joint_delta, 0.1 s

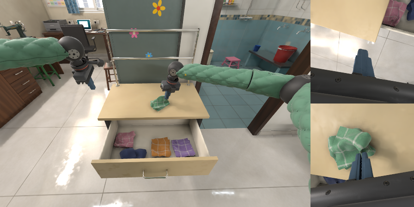R joints 86 37 -92 99 -95 74 -135, 820 -73 864, 10 18 -98, 30 -94 -14, 2. L joints 116 63 -111 120 88 -78 -32, 707 328 1013, 24 1 -97, -97 -3 -24, 0. Torso joints 593. Base. Head 0 39. Camera 149 2 1363, 77 0 -64, 0 -100 0

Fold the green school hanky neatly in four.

R493502495490499501486503 B500500500
